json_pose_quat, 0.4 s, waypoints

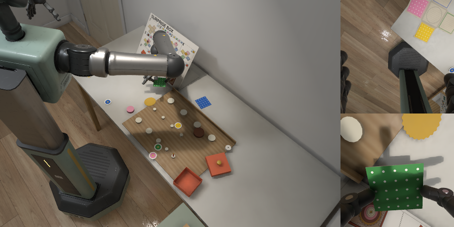R 415 -442 89, 1 -1 -100, -14 99 -1, 58, tips 0 -38 135, 23 91 138, 0 37 137, -23 91 138. L 449 182 396, 0 0 -100, 0 -100 0, 126, tips 0 76 145, 23 -74 147, 0 -74 147, -23 -74 147. Base. Camera -594 -731 1252, 56 12 -82, 23 -97 1
{"right": {"position": [0.415, -0.442, 0.089], "rotation": [0.004, -0.073, 0.997, -0.005], "gripper": 0.058, "thumb": [0.000, -0.038, 0.135], "index": [0.023, 0.091, 0.138], "middle": [0.000, 0.037, 0.137], "ring": [-0.023, 0.091, 0.138]}, "left": {"position": [0.449, 0.182, 0.396], "rotation": [0.001, -1.000, 0.000, 0.001], "gripper": 0.126, "thumb": [0.000, 0.076, 0.145], "index": [0.023, -0.074, 0.147], "middle": [0.000, -0.074, 0.147], "ring": [-0.023, -0.074, 0.147]}, "base": [0.000, 0.000, 0.000]}

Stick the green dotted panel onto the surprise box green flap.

{"right": {"position": [0.451, -0.317, 0.088], "rotation": [0.000, -0.278, 0.960, -0.002], "gripper": 0.043, "thumb": [0.000, -0.035, 0.134], "middle": [0.000, 0.032, 0.136], "ring": [-0.023, 0.091, 0.137]}, "left": {"position": [0.449, 0.183, 0.396]}}
